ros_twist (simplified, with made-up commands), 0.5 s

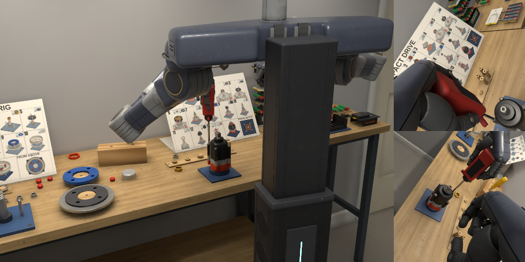R 477 -190 305, -1 -1 -100, -9 100 0, 7, tips 18 31 106, 18 63 108, 6 44 74, -10 40 66, -21 39 59. L 462 48 271, 3 -5 -100, -85 53 -5, 34, tips 24 -21 124, 20 -71 125, 4 -68 125, -13 -61 121, -28 -66 109. Base. Camera -989 464 743, 91 -23 -36, -26 -97 -2

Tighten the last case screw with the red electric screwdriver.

right_twist: {linear: {x: -0.001, y: 0.000, z: 0.000}, angular: {x: 0.00, y: 0.00, z: 0.00}}
right_gripper: {position: 0.007}
right_thumb: {thumb_x: 0.000, thumb_y: 0.000, thumb_z: 0.000}
right_index: {index_x: 0.000, index_y: 0.000, index_z: 0.000}
right_middle: {middle_x: 0.000, middle_y: 0.000, middle_z: 0.000}
right_ring: {ring_x: 0.000, ring_y: 0.000, ring_z: 0.000}
right_little: {little_x: 0.000, little_y: 0.000, little_z: 0.000}
left_twist: {linear: {x: -0.001, y: -0.001, z: -0.016}, angular: {x: -0.01, y: 0.01, z: 0.00}}
left_gripper: {position: 0.019}
left_thumb: {thumb_x: 0.000, thumb_y: 0.000, thumb_z: 0.000}
left_index: {index_x: 0.000, index_y: 0.000, index_z: 0.000}
left_middle: {middle_x: 0.000, middle_y: 0.000, middle_z: 0.000}
left_ring: {ring_x: 0.001, ring_y: 0.003, ring_z: 0.000}
left_little: {little_x: 0.000, little_y: 0.000, little_z: 0.000}
cmd_vel: {linear: {x: 0.000, y: 0.000}, angular: {z: 0.000}}
